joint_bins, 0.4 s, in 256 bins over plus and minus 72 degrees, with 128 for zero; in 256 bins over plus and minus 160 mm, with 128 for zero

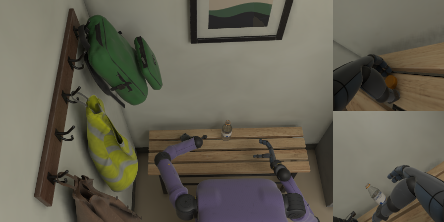R joints 18 30 -11 135 -158 33 -89, 586 -163 212, 43 88 -18, 90 -44 0, 83, tips 17 -11 104, 26 92 107, 7 92 107. L joints 105 28 -110 80 -136 74 -65, 728 244 15, -1 0 -100, -71 -70 0, 47, tips 17 -8 106, 26 -71 106, 7 -71 106. Torso joints 11. Camera -302 217 2216, 50 7 -86, 1 -100 -7

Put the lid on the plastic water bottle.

128 128 128 128 128 128 128 255 128 128 128 128 128 128 128 128 128 128 128 128 128 128 128 128 102 128 124 128 128 128 128 128 134 128 128
